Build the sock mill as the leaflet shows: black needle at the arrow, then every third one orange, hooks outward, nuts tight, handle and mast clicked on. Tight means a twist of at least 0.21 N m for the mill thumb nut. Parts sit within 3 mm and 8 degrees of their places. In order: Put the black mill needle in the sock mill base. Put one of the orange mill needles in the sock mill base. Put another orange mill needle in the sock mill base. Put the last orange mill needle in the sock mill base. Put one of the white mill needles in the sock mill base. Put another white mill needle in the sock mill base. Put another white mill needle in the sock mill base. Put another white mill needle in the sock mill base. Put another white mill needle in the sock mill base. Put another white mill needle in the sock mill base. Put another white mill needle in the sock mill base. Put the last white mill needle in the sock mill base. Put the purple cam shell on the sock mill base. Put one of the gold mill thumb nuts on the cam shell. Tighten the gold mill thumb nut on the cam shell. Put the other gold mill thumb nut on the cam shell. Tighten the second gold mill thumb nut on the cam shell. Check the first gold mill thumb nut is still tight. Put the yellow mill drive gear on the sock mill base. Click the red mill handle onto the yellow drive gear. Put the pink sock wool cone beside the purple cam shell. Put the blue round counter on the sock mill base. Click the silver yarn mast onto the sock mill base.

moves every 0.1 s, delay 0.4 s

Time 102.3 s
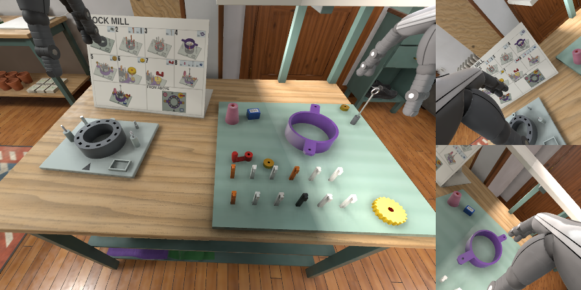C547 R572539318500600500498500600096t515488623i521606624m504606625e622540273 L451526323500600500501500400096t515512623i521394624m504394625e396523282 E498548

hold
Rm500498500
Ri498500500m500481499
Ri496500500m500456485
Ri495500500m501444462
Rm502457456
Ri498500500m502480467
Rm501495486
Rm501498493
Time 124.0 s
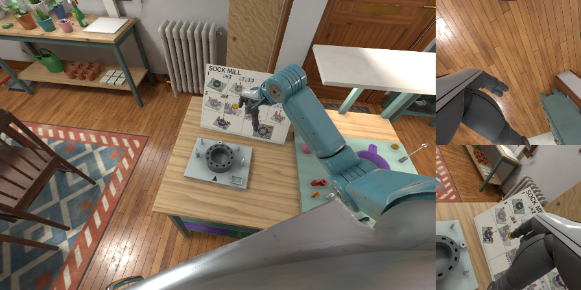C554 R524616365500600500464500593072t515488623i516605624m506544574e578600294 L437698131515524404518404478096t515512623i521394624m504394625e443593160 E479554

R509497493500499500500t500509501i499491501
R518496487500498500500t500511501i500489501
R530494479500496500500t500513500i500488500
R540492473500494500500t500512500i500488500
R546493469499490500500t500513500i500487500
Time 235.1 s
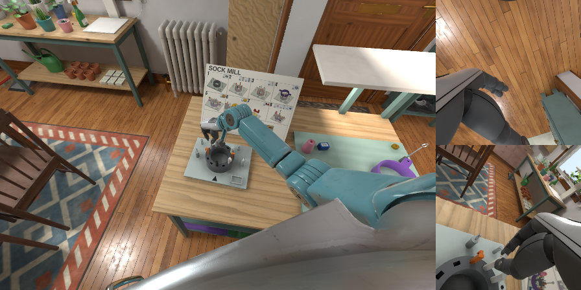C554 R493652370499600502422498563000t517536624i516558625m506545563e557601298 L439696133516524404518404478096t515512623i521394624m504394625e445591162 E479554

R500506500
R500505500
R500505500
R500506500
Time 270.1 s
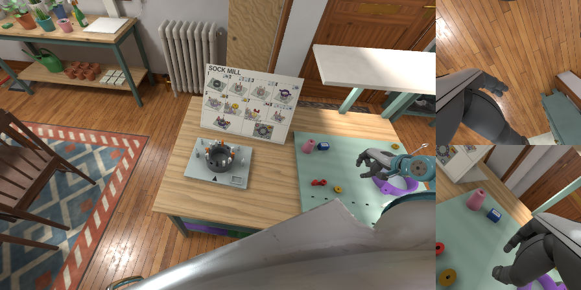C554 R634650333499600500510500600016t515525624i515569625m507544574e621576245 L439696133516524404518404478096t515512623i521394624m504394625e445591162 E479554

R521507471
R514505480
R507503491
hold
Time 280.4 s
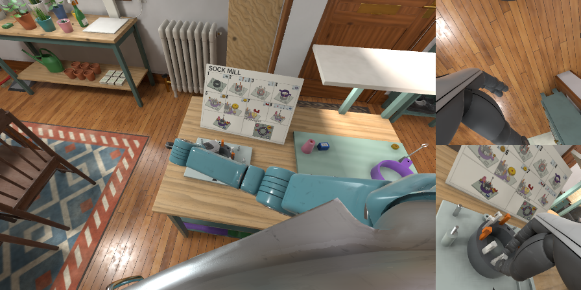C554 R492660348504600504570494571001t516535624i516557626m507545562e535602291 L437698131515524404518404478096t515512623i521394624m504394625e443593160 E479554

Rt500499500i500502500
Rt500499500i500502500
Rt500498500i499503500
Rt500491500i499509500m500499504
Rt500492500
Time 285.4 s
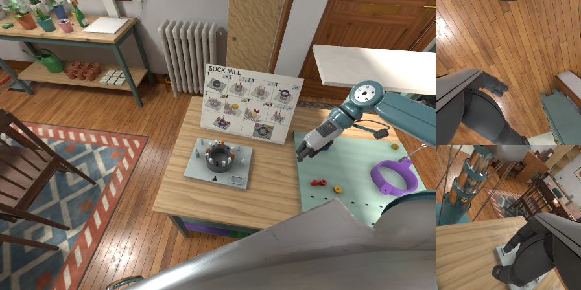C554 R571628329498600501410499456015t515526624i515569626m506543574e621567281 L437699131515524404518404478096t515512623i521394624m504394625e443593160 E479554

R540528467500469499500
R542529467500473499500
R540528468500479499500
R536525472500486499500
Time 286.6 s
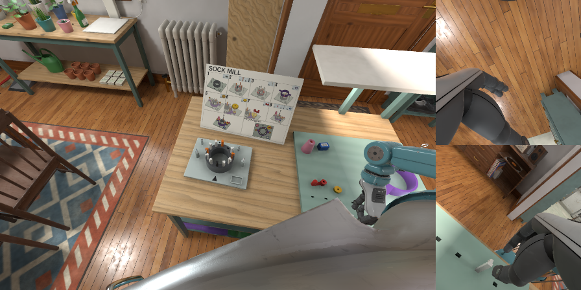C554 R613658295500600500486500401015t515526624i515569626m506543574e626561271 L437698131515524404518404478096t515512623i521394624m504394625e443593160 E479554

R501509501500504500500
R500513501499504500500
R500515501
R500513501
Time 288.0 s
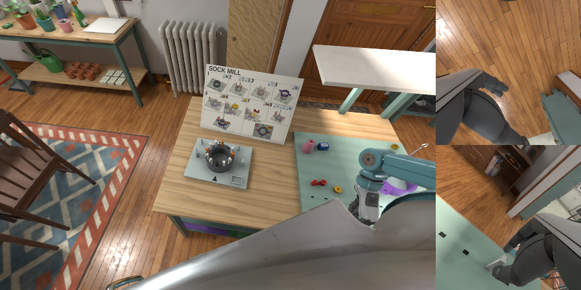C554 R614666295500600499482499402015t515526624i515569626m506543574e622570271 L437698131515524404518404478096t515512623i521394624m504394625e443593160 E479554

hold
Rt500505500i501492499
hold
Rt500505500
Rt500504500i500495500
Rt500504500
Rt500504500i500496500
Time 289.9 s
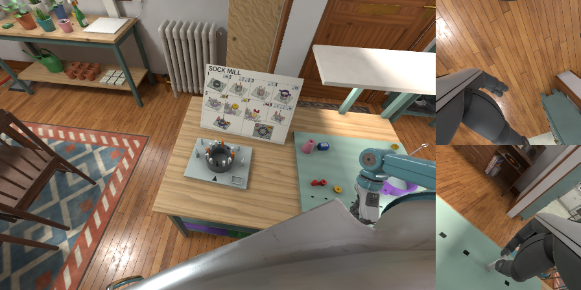C554 R614666295500600499482499402000t515535624i517557625m506544571e622570271 L437699131515524404518404478096t515512623i521394624m504394625e443593160 E479554

R500483500
R496474503500502499500m500500497
R488470508500505500500
R478469515500511500500
R469470522500520500500t502511497m500501499e502488508
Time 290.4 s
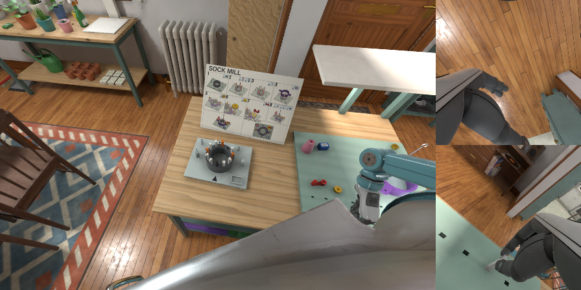C554 R614665295500600499482499402000t515535624i517557625m506544566e623569271 L437698131515524404518404478096t515512623i521394624m504394625e443593160 E479554

R466474525500527501500
R468479524500531501500
R471483521500532501500
R473486519500531501500
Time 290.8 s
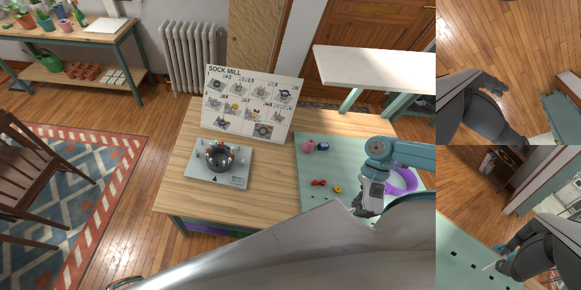C554 R609653299501600500474500404000t515535624i517557625m506544564e626559273 L437699131515524404518404478096t515512623i521394624m504394625e443593160 E479554

R474488518500531501500
R475489518500532501500e500506491
R476489518500532501500e501504488
R476490518500531501500e500506488
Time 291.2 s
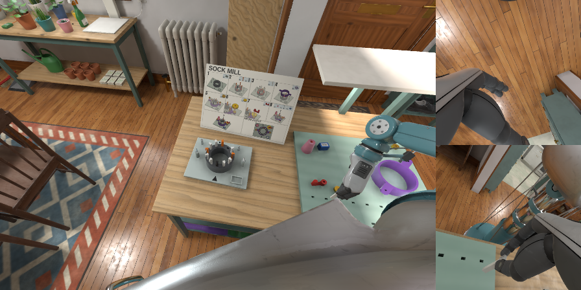C554 R597641311500600500436500423001t516535624i517557625m506545563e628557275 L439696133516524404518404478096t515512623i521394624m504394625e445591162 E479554

R476491517500531501500e500507487
R476491518501531501500e500505488
R475492517501531501500
R475492518501531501500
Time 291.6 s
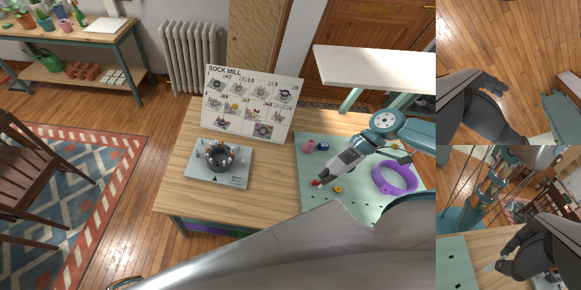C554 R584638317500600500408500461001t516535624i517557625m506545563e626562269 L437698131515524404518404479096t515512623i521394624m504394625e443593160 E479554

R475494518500532500500
R475495518500532500500
R475495518501531500500
R475495517501531501500
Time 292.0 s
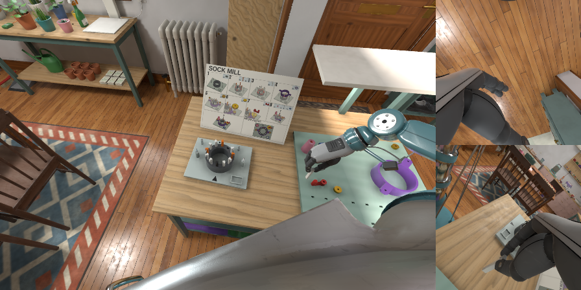C554 R574634324499600500400499506001t516535624i517557625m506545563e626564265 L437698131515524404518404479096t515512623i521394624m504394625e443593160 E479554

R475496517501531501500e488528503
R474497519501531500500e478547501
R474498520501532500500e469554503
R474498519501532500500
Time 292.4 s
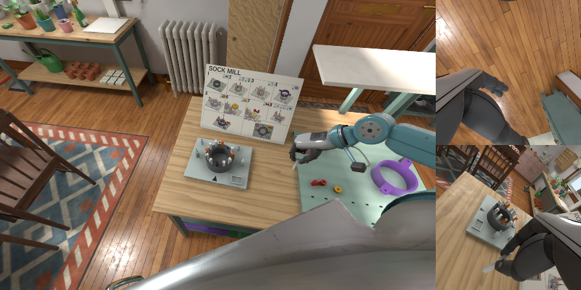C554 R563631332499600501414499551001t516535624i517557625m506545563e626563266 L437698131515524404518404478096t515512623i521394624m504394625e443593160 E479554

R474499519501532500500
R475500519502532500500t503512496
R475501519501532500500
R474502519501532500500
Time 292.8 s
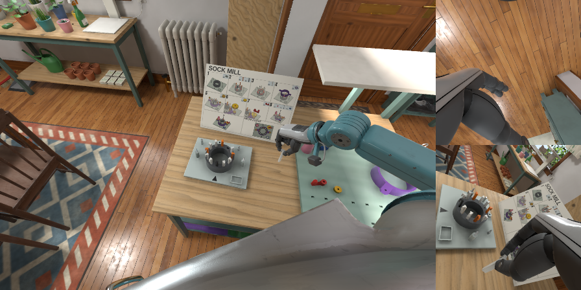C554 R554628342499600502446498584001t516535624i517557625m506545563e619578271 L439696133516524404518404478096t515512623i521394624m504394625e445591162 E479554

R473503520501531500500
R472504520501531500500
R469506522500531499500
R465508525500531499500
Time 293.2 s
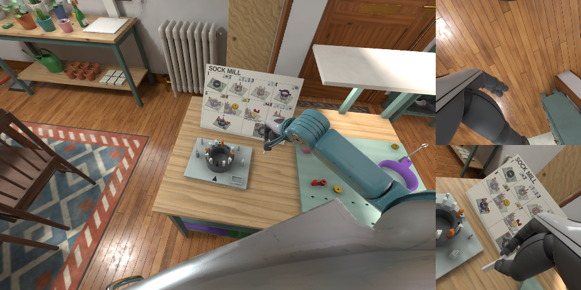C554 R541630348500600503490497599001t517535624i517557625m506545563e596600274 L437698131515524404518404478096t515512623i521394624m504394625e443593160 E479554

R462512527500528499500
R461518529500523499500
R469525523501515500500
R484531512501508500500t500511496i501488495
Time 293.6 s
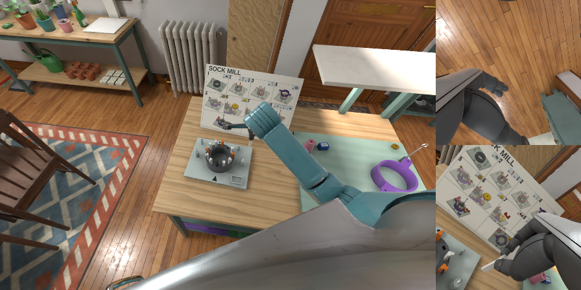C554 R528631357501600503536497593001t517535624i517557625m506545563e568608283 L437698131515524404518404478096t515512623i521394624m504394625e443593160 E479554

R496533504
R501530501
R501521500
R501510499
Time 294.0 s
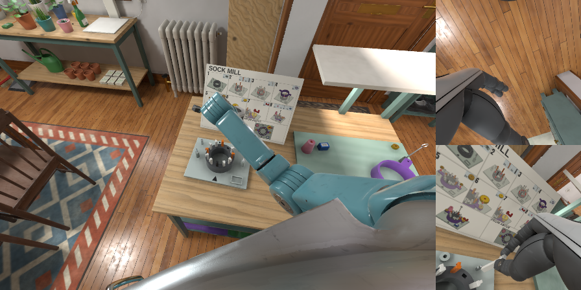C554 R512638368503600503566496575001t517535624i517557625m506545563e543603293 L437698131515524404518404479096t515512623i521394624m504394625e443593160 E479554

hold
hold
hold
R500501500
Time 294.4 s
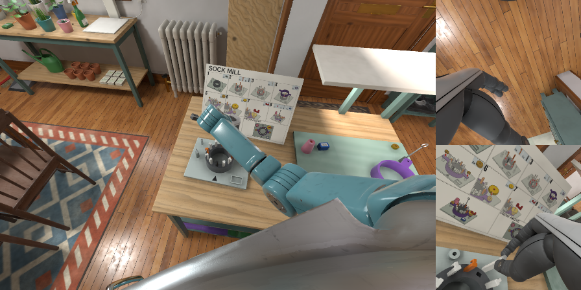C554 R511649370503600503568496574001t517535624i516557625m506545563e540603293 L437698131515524404518404478096t515512623i521394624m504394625e443593160 E479554

R499502500499499500500
R499503499498498500500
R499503499498498500500
R500504499
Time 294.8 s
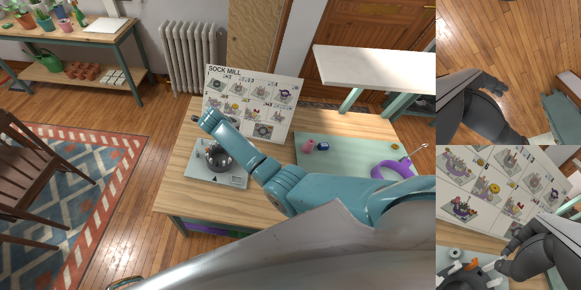C554 R511650369503600503568496574001t517535624i516557625m506545563e540603292 L437698131515524404518404478096t515512623i521394624m504394625e443593160 E479554

R500505500
R500505500
R500503500
R500503500
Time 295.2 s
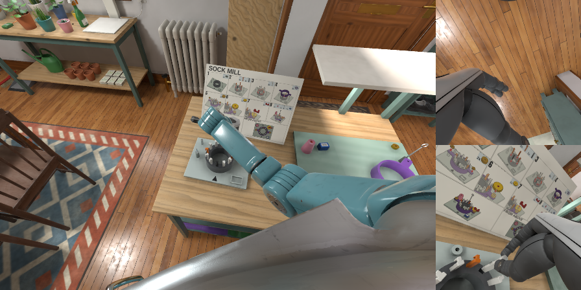C554 R511651369503600501566497575001t517535624i516557625m506545563e540603293 L437698131515524404518404478096t515512623i521394624m504394625e443593160 E479554

R500503500e503500502
R500504500
R500500500
Rt499511497
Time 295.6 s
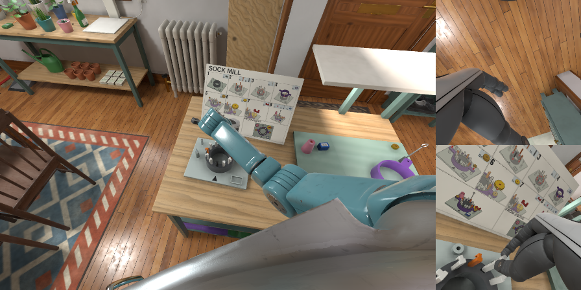C554 R511653369503600501566497575001t517535624i516557625m506545563e540603292 L437698131515524404518404478096t515512623i521394624m504394625e443593160 E479554

hold
hold
hold
hold
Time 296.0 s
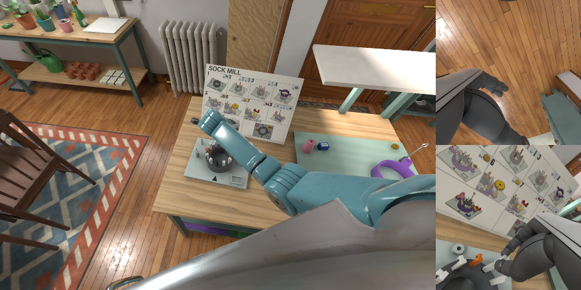C554 R513651371503600501566497575001t517535624i516557625m506545563e543601296 L439696133516524404518404478096t515512623i521394624m504394625e445591162 E479554

hold
hold
R501498500
R500497500
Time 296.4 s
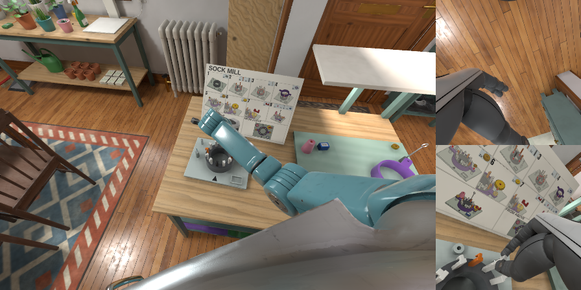C554 R513651371503600501566498575001t515535624i516557625m506545563e543601295 L439696133516524404518404479096t515512623i521394624m504394625e445591162 E479554

R499498499500499499500t502512496
R498499499501499498500
R498501500501499498500
R499501500
hold
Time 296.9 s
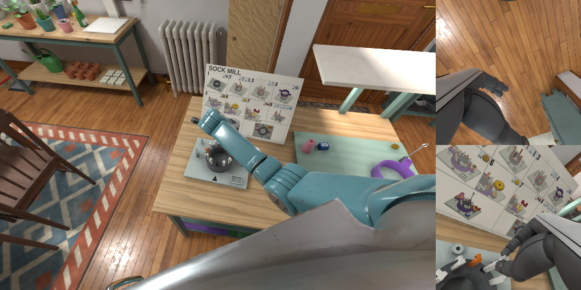C554 R513650371503600501566497575001t515535624i516557625m506545563e543601295 L439696133516524404518404479096t515512623i521394624m504394625e445591162 E479554

hold
hold
hold
hold
hold
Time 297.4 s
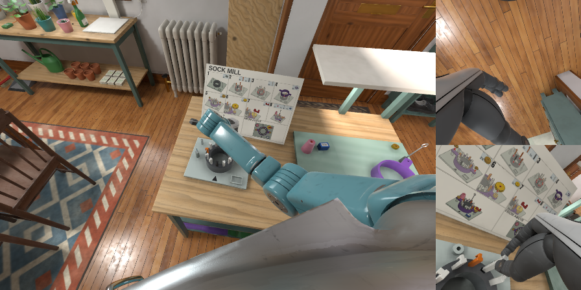C554 R512650371505600502565495576001t516535624i516557625m506545563e542601295 L439696133516524404518404478096t515512623i521394624m504394625e445591162 E479554

hold
R500501500
R500502500
hold
R500501500
R500502500
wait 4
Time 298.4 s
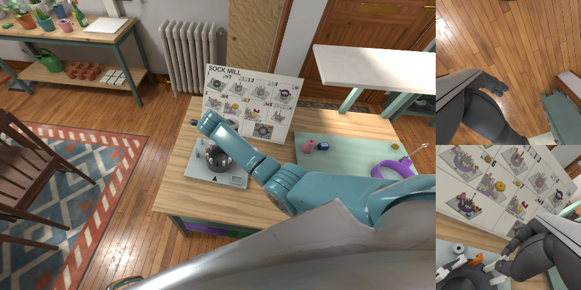C554 R512651371505600502565495576001t516535624i516557625m506545563e542601295 L439696133516524404518404478096t515512623i521394624m504394625e445591162 E479554

R500500499
hold
R500500500500502502500
R500499500500503504500
hold
R500501500500501501500
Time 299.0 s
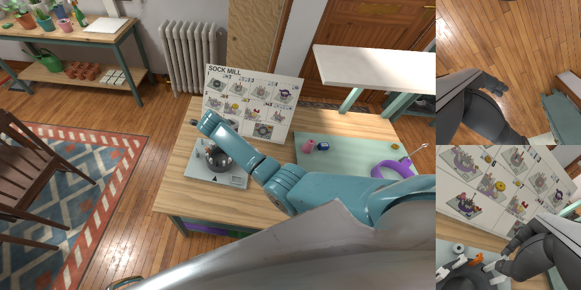C554 R512651371505600502565495576001t516535624i516557625m506545563e542601295 L439696133516524404518404478096t515512623i521394624m504394625e445591162 E479554

R500501500
hold
hold
hold
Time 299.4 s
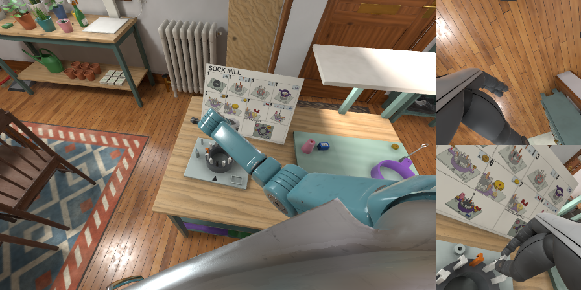C554 R512651371501600502567498574001t516535624i516557625m506545563e543601295 L439696133516524404518404478096t515512623i521394624m504394625e445591162 E479554

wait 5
R500501500
R500502500
R500502500
R500502500
hold
hold
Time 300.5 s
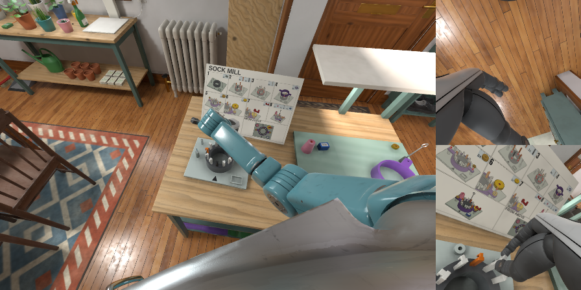C554 R512651371501600502567498574001t516535624i516557625m506545563e542601295 L439696133516524404518404478096t515512623i521394624m504394625e445591162 E479554

hold
R500501500
R500503500
R500504500
R500504500
R500504500
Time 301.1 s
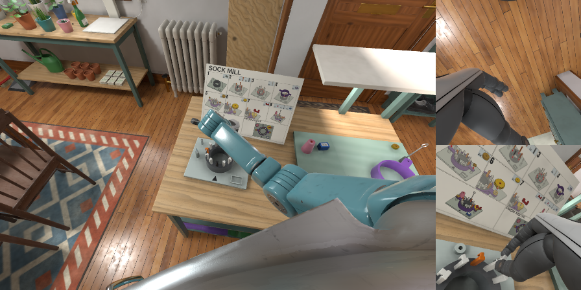C554 R512652371501600502567498574001t516535624i516557625m506545563e542601295 L439696133516524404518404478096t515512623i521394624m504394625e445591162 E479554

R500505500
R500505500
R500505500
R500506500
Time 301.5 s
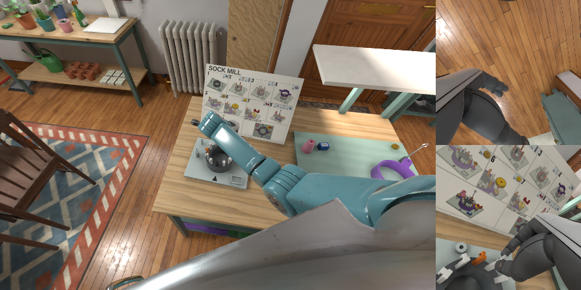C554 R512653371501600502567498574001t516535624i516557625m506545563e542601295 L439696133516524404518404478096t515512623i521394624m504394625e445591162 E479554

R500506500
R500505500
R500505500
R500505500
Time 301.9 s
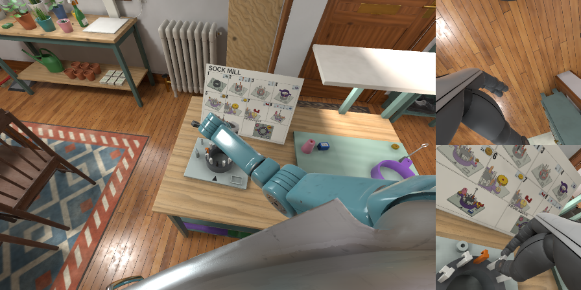C554 R512655371501600502567498574001t516535624i516557625m506545563e542601295 L439696133516524404518404478096t515512623i521394624m504394625e445591162 E479554

hold
hold
R500500500
hold
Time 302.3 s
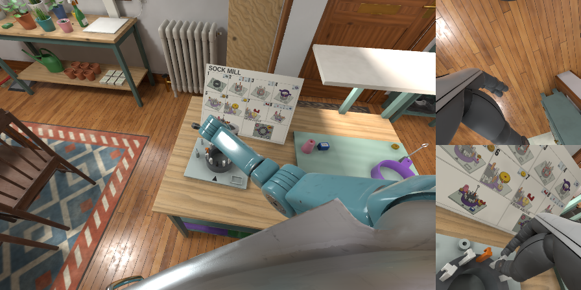C554 R512658371501600502567498574001t516535624i516557625m506545563e541601295 L439696133516524404518404478096t515512623i521394624m504394625e445591162 E479554

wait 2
Rt501510497i501490497
Rt501504499i501496499
Rt500499500i500501500
hold
Rt500498500i500501500
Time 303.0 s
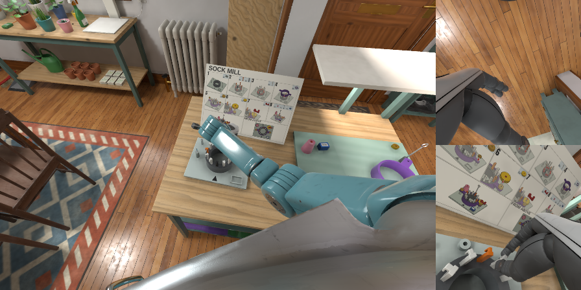C554 R512658371501600502567498574001t516535624i516557625m506545563e541601295 L439696133516524404518404478096t515512623i521394624m504394625e445591162 E479554

Rt500498500i500502500
Rt500495500i499505500m500500501
Rt500493500i499509500m500499505
Ri499507500m500499504
Rm500499507
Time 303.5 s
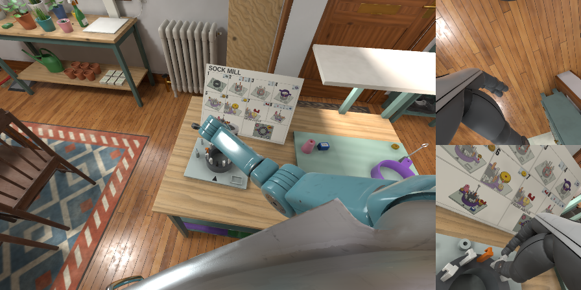C554 R512658371501600502567498574004t516533624i516559625m506545563e541601295 L439696133516524404518404478096t515512623i521394624m504394625e445591162 E479554

Ri500502500m500500505
Rm500500505
hold
Rm500500502
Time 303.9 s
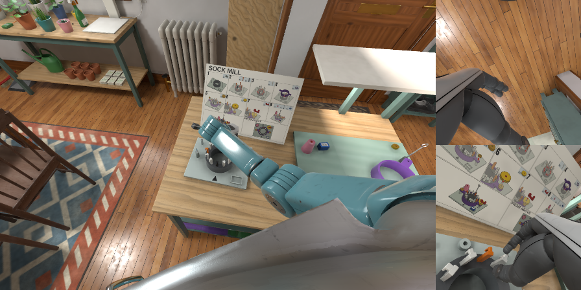C554 R512658371501600502567498574014t515526624i515567625m507544567e541601295 L439696133516524404518404478096t515512623i521394624m504394625e445591162 E479554

Rm500500502
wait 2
R500491500t500494500i500505500
R501481499t500491500i500509500
R505478498i500508500
R512480496500501500500
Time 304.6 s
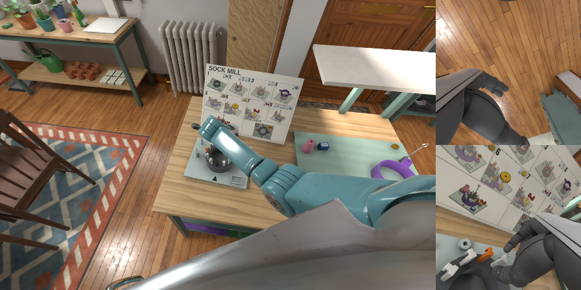C554 R512658371501600502567498574015t515525624i515569625m507543574e541601295 L439696133516524404518404479096t515512623i521394624m504394625e445591162 E479554

R527487492500502500500
R542495488500504500500e536510490
R551502485500507500500e544508489
R554506483500508500500e539508484
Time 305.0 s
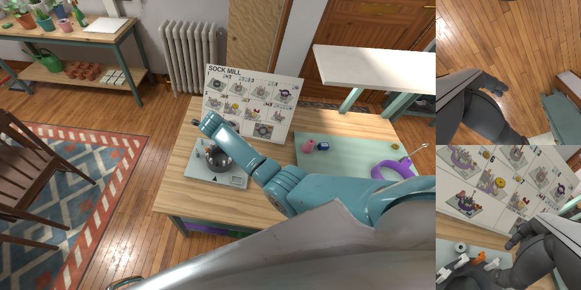C554 R513652370501600502567498574026t515518624i515576625m507543574e543601294 L439696133516524404518404478096t515512623i521394624m504394625e446591162 E479554

R554508483499509499500e531508478
R554509483499510499500
R555511484500511500500
R555512484500511500500
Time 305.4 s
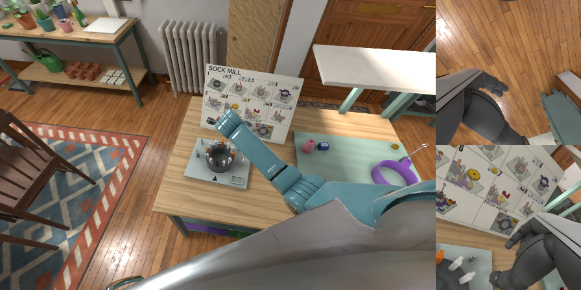C554 R529649366501600502571498570029t515517624i515577625m507543574e557605290 L439696133516524404518404479096t515512623i521394624m504394625e446591162 E479554

R554512483500510499500
R554512483500510499500
R553512483500510500500e527496482
R552511484500509500500
